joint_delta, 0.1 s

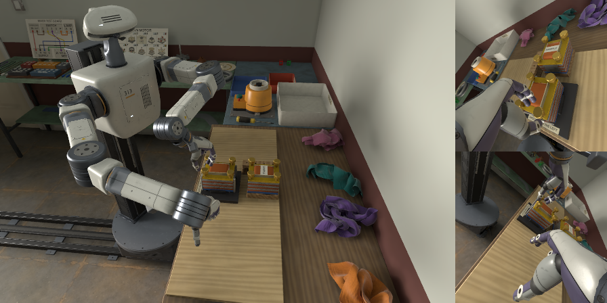R joints 92 34 -94 39 129 -100 -106, 628 -298 142, 0 1 -100, -41 91 1, 96, tips 15 -10 123, 24 103 125, 6 105 125, -10 40 66, -21 39 60. L joints 101 -12 -99 75 87 -115 152, 494 -83 157, 0 0 -100, -34 -94 0, 35, tips 16 -22 124, 23 -72 125, 6 -72 125, -10 -41 66, -22 -39 59. Torso joints 614. Base. Camera 963 -698 807, -41 68 -61, 86 50 -2

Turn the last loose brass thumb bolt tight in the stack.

Rt500500500i500502500m500500500r500500500l500500500 L498500498500498503499501t500500500i500500500m500500500r500500500l500500500 B500500500
